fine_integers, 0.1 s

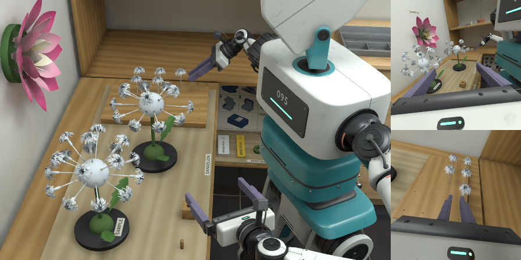R 67 -730 870, 68 -33 -66, -43 -90 2, 24. L 360 79 1064, -1 -98 -17, -100 1 0, 128. Base. Camera 781 881 1924, -33 -73 -60, -91 41 1
6650,-73014,86973,26290,-5848,11903,2384,36015,7898,106397,13262,-13423,11122,12800,0,0,0

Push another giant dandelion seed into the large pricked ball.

7692,-76214,84421,25933,-7655,10952,2384,36041,7894,106381,13236,-13411,11131,12800,-14,-1,2
